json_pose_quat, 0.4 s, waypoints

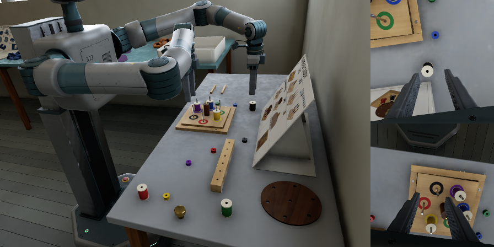R 460 107 134, 1 0 -100, 0 100 0, 52. L 701 280 101, 0 1 -100, -1 100 1, 52. Base. Camera 810 -837 583, -33 80 -50, 94 33 -10
{"right": {"position": [0.460, 0.107, 0.134], "rotation": [0.003, 0.002, 1.000, 0.002], "gripper": 0.052}, "left": {"position": [0.701, 0.280, 0.101], "rotation": [0.002, 0.007, -1.000, -0.003], "gripper": 0.052}, "base": [0.000, 0.000, 0.000]}

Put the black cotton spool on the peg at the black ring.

{"right": {"position": [0.454, -0.055, 0.121], "rotation": [0.000, 0.003, 1.000, -0.002]}, "left": {"position": [0.703, 0.268, 0.082], "rotation": [0.001, 0.003, -1.000, -0.001]}}
